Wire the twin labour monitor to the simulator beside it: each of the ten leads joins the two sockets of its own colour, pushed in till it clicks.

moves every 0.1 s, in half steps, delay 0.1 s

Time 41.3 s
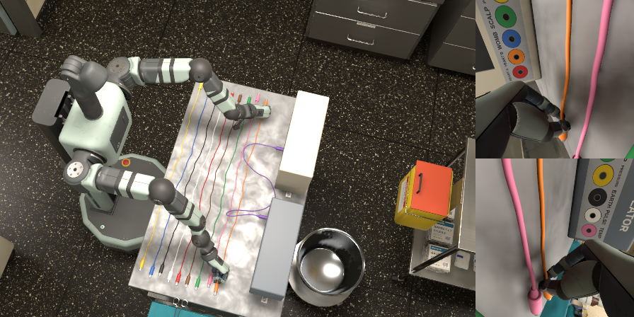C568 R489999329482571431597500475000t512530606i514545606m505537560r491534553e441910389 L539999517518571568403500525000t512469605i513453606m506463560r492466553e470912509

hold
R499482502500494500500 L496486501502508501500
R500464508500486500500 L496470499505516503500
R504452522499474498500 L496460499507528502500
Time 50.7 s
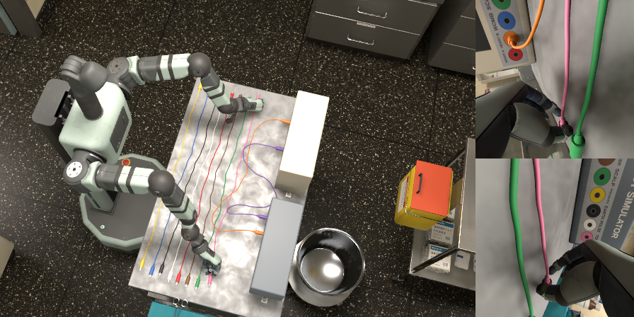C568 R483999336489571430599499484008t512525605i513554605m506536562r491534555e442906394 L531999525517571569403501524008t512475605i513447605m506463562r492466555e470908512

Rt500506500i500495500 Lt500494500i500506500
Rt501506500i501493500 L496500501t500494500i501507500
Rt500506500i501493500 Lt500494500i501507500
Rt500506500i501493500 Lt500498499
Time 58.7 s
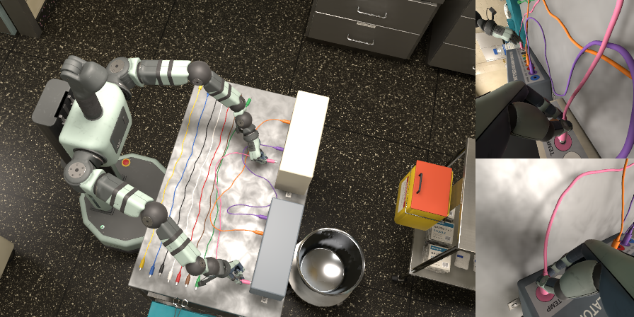C568 R511995328561559447519554582000t519531605i513551607m506537556r491535549e435919371 L537995452570570485521500598000t515470605i514455606m506463557r492465550e470909504

Rt500499500i500501500 L505502497
R497498503 L507504496
R492498502t499499500i500501500 L507502496
R490498503t499498500 L505500497
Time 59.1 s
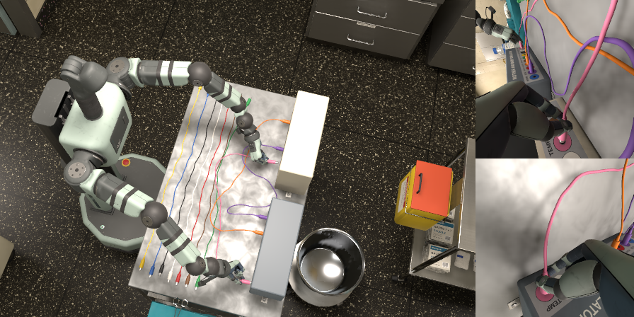C568 R511995328561559447519554582002t520530605i513553607m506537556r491535549e435919371 L539995452570570485521500598000t515470605i514454606m506463557r492465550e470910503

R488498503t499496500i500503500 L506498498t500493498i500502499
R488498503t498495500i500505499m500500502r500500502 L506494500501502504500i500502499m500500501r500500501
R490498503t496496500i500502499m500500504r500499504 L507490502502502508500i500502499
Rt496497500r500499504 L509488502503502510500i500502499
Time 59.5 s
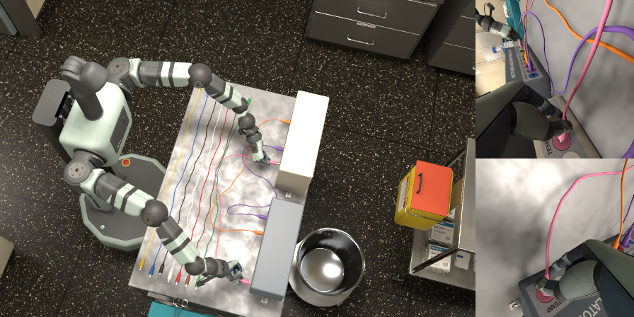C568 R510995328561558447519554582006t518527605i513555606m506537556r491535550e436917372 L540995451569570484522500598000t515470605i514454606m506463557r492465551e470912503

Rt496499500i500498500m500500504r500499504 L509490504503502510500
Ri500498500m500500502 L507494504502502506500
Rt498500500m500500502 L505496503
hold
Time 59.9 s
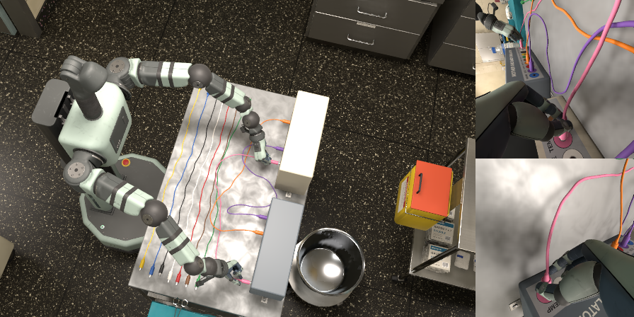C568 R509995328561558447519554582008t514525605i513555606m506536561r492534555e436917372 L541994451564575484524500597000t515470605i514454606m506463558r492465551e470913503

Rt499502500i500497500
Rt499506500i500494500
Ri500494500
Rt500506500i501493500
Rt500506500i500498500
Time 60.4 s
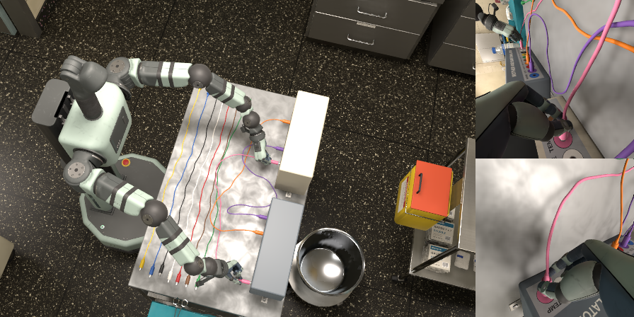C568 R510995328561558447519554582002t512529605i513550606m506536562r492534555e436917372 L541994451564575484524500597000t515470605i514454606m506463558r492465551e470913503

Rt500505500i500499499
Rt500502499i501495498
Rt500503498i501491498m500500499r500500499
Rm500500498r500501498
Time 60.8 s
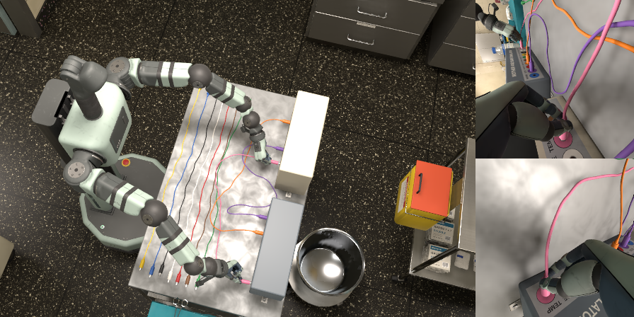C568 R509995328561558447519554582000t512533605i513550606m506536562r492534555e436917372 L541994451564575484524500597000t515470605i514454606m506463558r492465551e470913503

Ri501493499r500500498
Rt501504499i501494498m500500498r500500498
Rt501506499i501493498m500500498r500500498 L504496501t500492497i501503498
R498500501t501506498i501492497m500500498 L508496500t500491497m500500499r500500499
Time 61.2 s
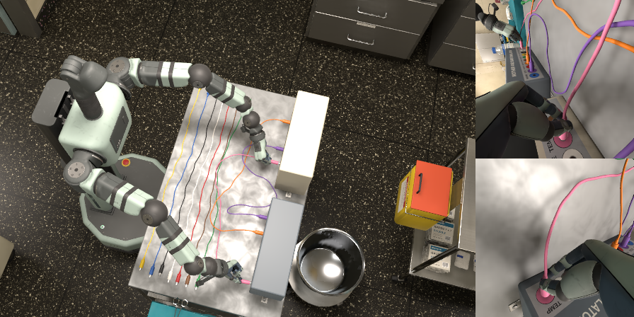C568 R509995329561559447519554582000t512532604i513547606m506536560r492534553e436917372 L541994451564575484524500597000t515470605i514454606m506463558r492465551e470913503

R501502502m500500498r500501498 L510498499i500503498
R509502502m500500498 L515498500i500504498m500500498
R518500499r500501498 L518498499i500504498r500500499
R522498498i501494498m500501498 L525498500
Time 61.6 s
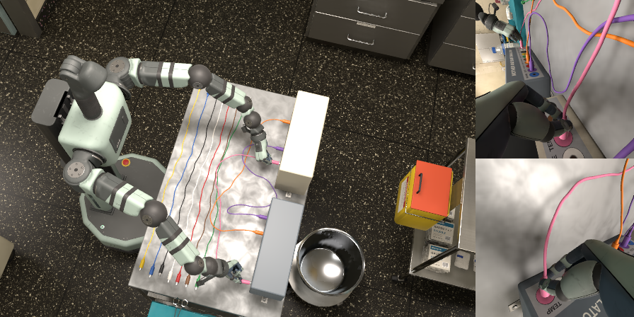C568 R510995329561559447519554582000t513531604i514546606m506537557r491535551e435918371 L542994451563576484524500597000t515470605i514455606m506463556r492465550e470914503

R526498497 L529498499i501503498
R530498496 L533498499t497491497i501505497
R532498496i501493498 L537500498
R532498496
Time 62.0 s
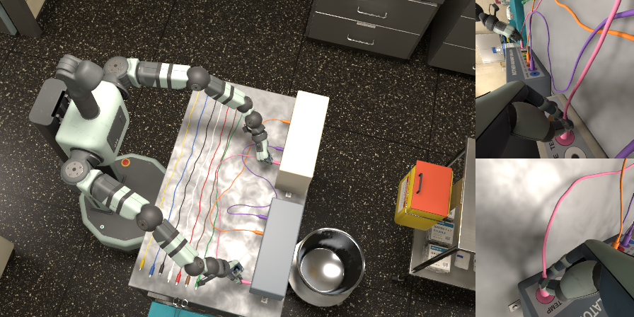C568 R511995329560560447518554582000t515531604i514546606m506537556r491535549e433923368 L543994450563576484525500597000t517470605i514454606m506463556r492465550e470919503

L531500498
hold
hold
R516504498t498510497i501490496r500500499 L516498498t497489497i501511497m500499499r500499499
R504508499t497509498i500491497m500500499 L506498500t497491497i500509497
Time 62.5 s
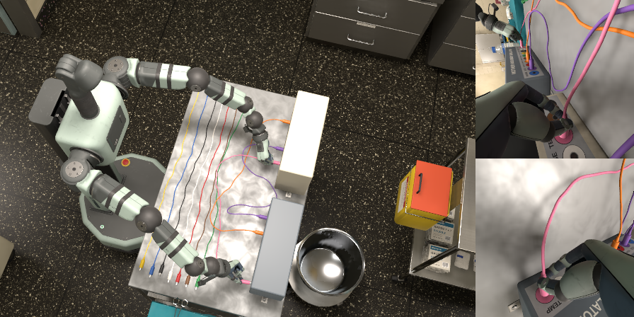C568 R511995329560560447518554582000t516530604i515546606m506537556r491535549e433924367 L544994451563576484525500597000t517469605i514452605m506463556r492465550e471921503

R508506498 L504500501t499497499i500503499m500500499r500500499
R514502496t498511497i500491497 L504500501t501500500i500499500m500501501r500501501
R519500495t498512496i501490496 L506500500t501501500
R526498495t499512496m500500499r500501499 L508502498t501502500i500499500
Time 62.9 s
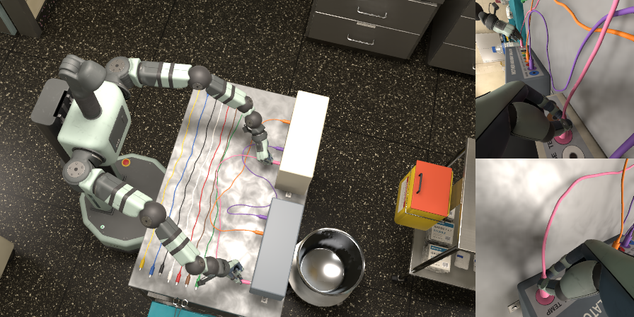C568 R511995329560559447519555582000t515530605i514545606m506537555r491535549e435921370 L543994451564575484524500597000t516470605i514452606m506463555r492465549e471917503

R530498496 L508504498i500499500
R534496495 L510506497t500503500i500496500
Lt499505500i499494499m500500502r500500501
R505506497500500500500 L505506497t497504500i498494499m500500504r500500503
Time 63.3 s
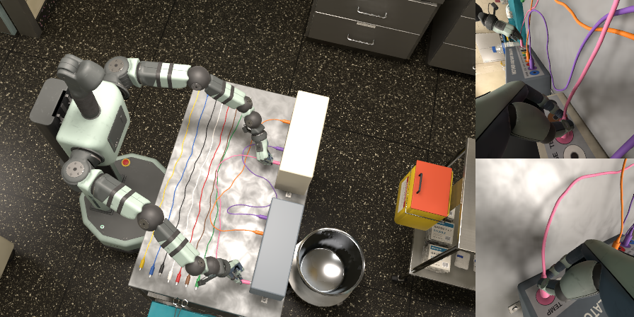C568 R511995329559560447518554582000t515530605i514544605m506538554r491536548e434924368 L543994451565575484524500597002t517472605i514450606m506464556r492466550e471918503

L505506497m500500505r500501504
Lt497501499i499499500m500500502r500501504
Li500501500m500500502
Lm499500502
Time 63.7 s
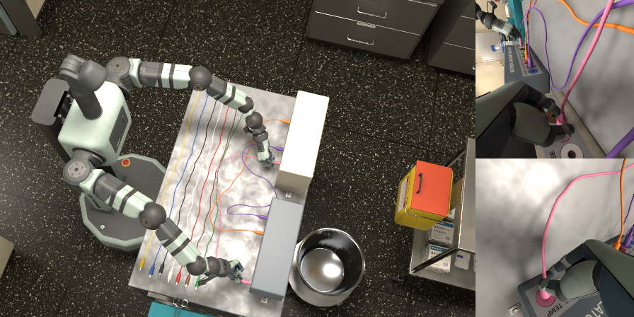C568 R511996329559561447518554582000t515530605i514544605m506537554r491536548e435921370 L545995451564575484524500597009t514476605i513444605m506464560r492466554e471918503

R510504497t499513496i502490496m500500499r500500499 Lt499500500
Rt499514495i502489495
R510502499
R516502500
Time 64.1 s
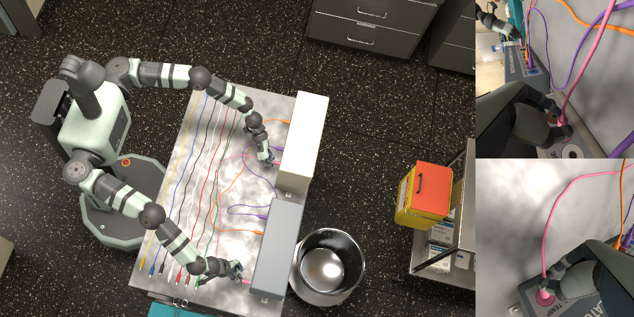C568 R511995329559561447518554582000t515530605i514544605m506538553r491536547e435922370 L544994451564575484524500597009t513476604i513445605m505464562r492467555e471917503

R524500498
R530498496
R534496495
R505506497500500500500e502500501
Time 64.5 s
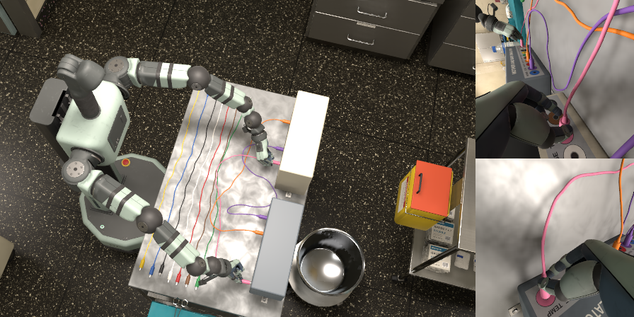C568 R511996329557562447517554582000t516531604i514544605m506537553r491536547e433925367 L543994451565575484524500597009t513476604i513445605m505464562r492467555e470918502

R503506497500500500500e509482512
hold
hold
hold
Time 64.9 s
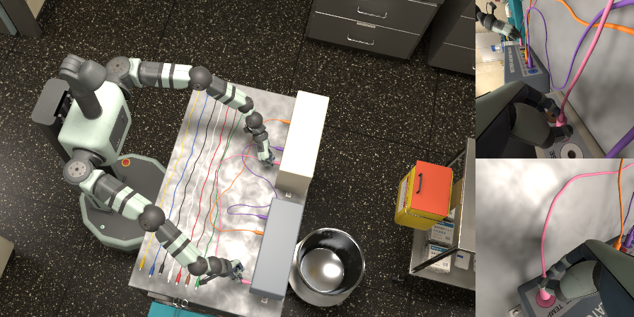C568 R511996329557563447516554582000t516530604i514544605m506537553r491536547e434924368 L544995451564575484524500597009t513476604i513445605m505464562r492467555e471918503

hold
R509504496t498516495i502487495
R512504497
R523506502499498498500e484540477
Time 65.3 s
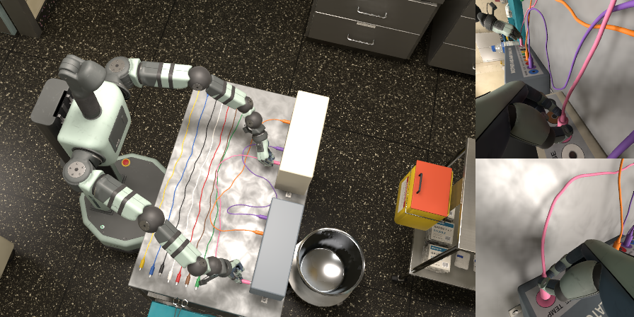C568 R511996329557563447516554582000t516531604i514544605m506537553r491536547e433924368 L544994451564575484524500597009t513476604i513445605m505464562r492467555e471918503

R532500496i503486494e471562470
R541492489499500496500
R507508496500500500500e503496503 B500500500
R509510495500500500500e502492501
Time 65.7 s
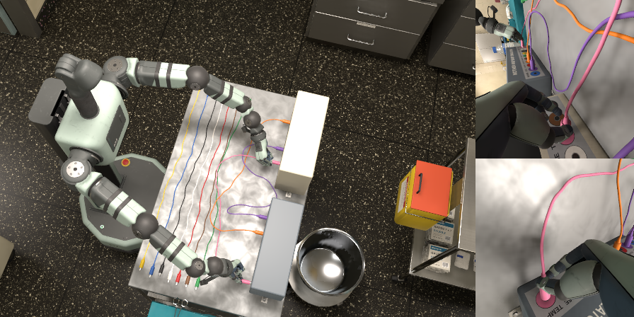C568 R511996329555565448515554583000t517530605i514543605m506537553r491536547e429932363 L542993451565574484524500597009t513476604i513445605m505464562r492467555e470918502

hold
hold
hold
hold
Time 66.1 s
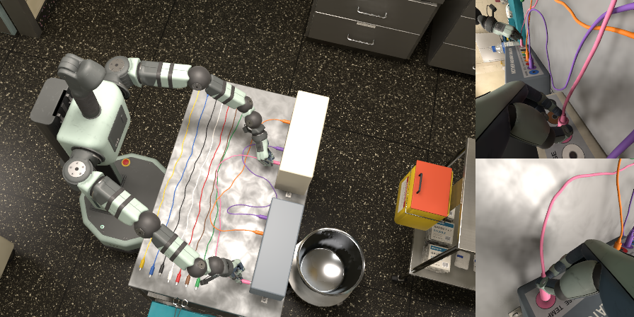C568 R511996330555565448514554583000t517529605i514543605m506537553r491536547e430930364 L544994451564575484524500597009t513476604i513445605m505464562r492467555e471918502

R508508498
hold
R506508498
R504506499
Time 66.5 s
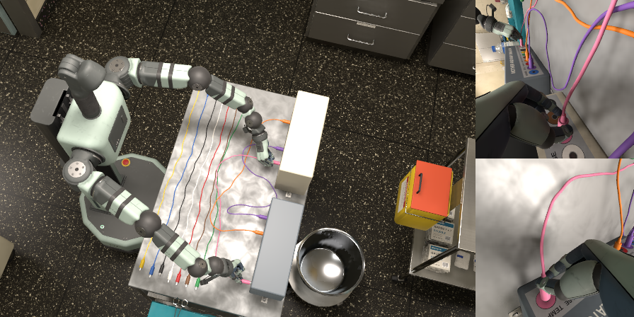C568 R511996330555565448514554583000t517529605i514543605m506537553r491536547e431929364 L544994451564575484524500597009t513476604i513445605m505464562r492467555e471918502

R502506499
R501504498t498519493i503486494
R503504497i503485494
R513504501499498498500e489528489
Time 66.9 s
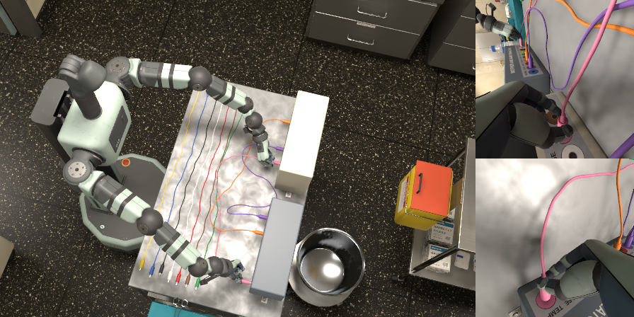C568 R511996330555565448514554583000t517529605i514543605m506537553r491536547e432926366 L544995450564575484524500597009t513476604i513445605m505464562r492467555e471918502

R522500498i503485493e484542486
R535494493499500498500e488544493
R549488489e501534510
R507508496501500502500e500500500 B500500500
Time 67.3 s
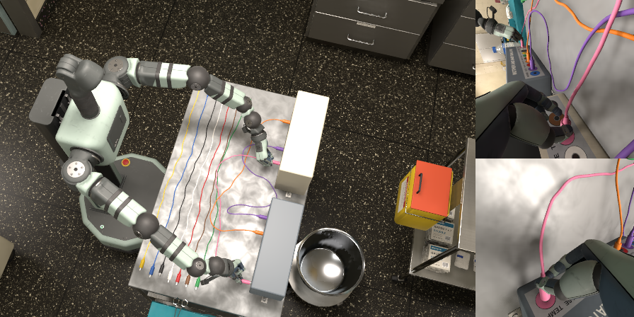C568 R512996329553567448513555583000t518530605i515543605m506537553r491536547e429932364 L543993451565574484524500597009t513476604i513445605m505464562r492467555e470918502

hold
hold
hold
hold
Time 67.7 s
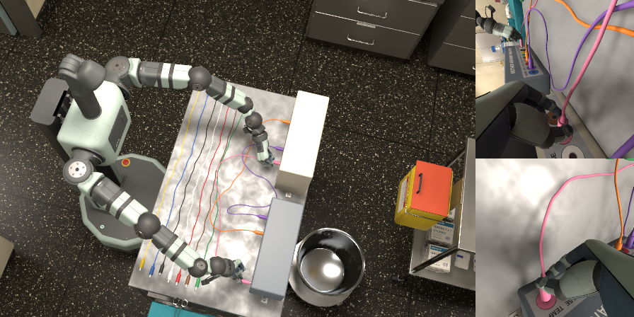C568 R511996330552568448512555583000t518529605i514543604m506537553r491536547e429931364 L544995450564575484524500597009t513476604i513445605m505464562r492467555e470918502

R508508498
L503502497
R504506499
hold
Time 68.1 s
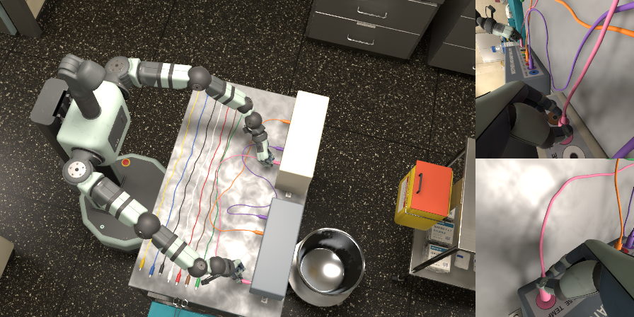C568 R511996330553567448512555583000t518529605i514543604m506537553r491536547e430931364 L544994450564575484524500597009t513476604i513445605m505464562r492467555e471918502

R502506499t497520492
R502504499t497521492i503485493
R506502498i503484493
R516500498499500496500
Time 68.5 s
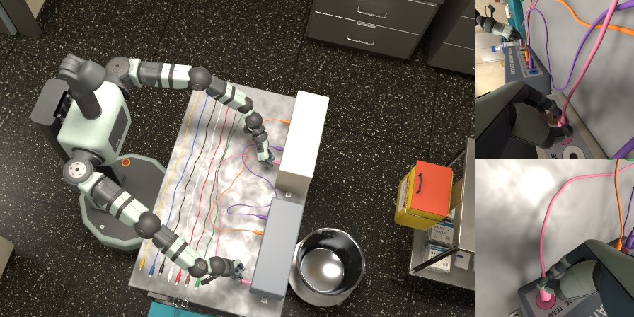C568 R511996330553567448512555583000t517530605i514543605m506537553r491536547e430930364 L544994450564575484524500597009t513476604i513445605m505464562r492467555e470917502

R526496495499500496500
R533492493
R547486489498500494500
R507508496501500502500 B500500500
